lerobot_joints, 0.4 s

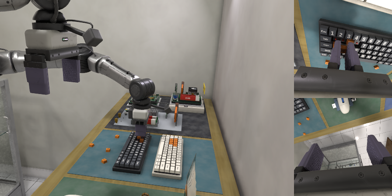R joints 120 15 -106 62 119 -97 45, 614 -97 333, 0 0 -100, 0 -100 0, 94. L joints 97 29 -118 57 109 -74 32, 681 291 52, 0 -1 -100, 16 -99 1, 13. Torso joints 318. Base. Camera 923 -501 452, -26 92 -30, 96 28 3
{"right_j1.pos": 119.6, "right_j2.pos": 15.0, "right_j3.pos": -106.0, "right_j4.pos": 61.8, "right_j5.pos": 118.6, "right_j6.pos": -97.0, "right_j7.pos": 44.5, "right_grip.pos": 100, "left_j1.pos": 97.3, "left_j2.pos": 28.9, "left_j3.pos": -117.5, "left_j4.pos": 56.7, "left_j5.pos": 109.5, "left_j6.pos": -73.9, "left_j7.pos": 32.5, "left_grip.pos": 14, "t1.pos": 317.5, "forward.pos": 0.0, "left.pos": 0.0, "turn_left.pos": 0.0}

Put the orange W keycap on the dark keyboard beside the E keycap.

{"right_j1.pos": 119.6, "right_j2.pos": 15.0, "right_j3.pos": -106.0, "right_j4.pos": 61.8, "right_j5.pos": 118.6, "right_j6.pos": -97.0, "right_j7.pos": 44.5, "right_grip.pos": 100, "left_j1.pos": 96.2, "left_j2.pos": 27.9, "left_j3.pos": -116.9, "left_j4.pos": 53.8, "left_j5.pos": 109.5, "left_j6.pos": -74.3, "left_j7.pos": 28.8, "left_grip.pos": 9, "t1.pos": 317.6, "forward.pos": 0.3, "left.pos": 0.0, "turn_left.pos": 0.0}
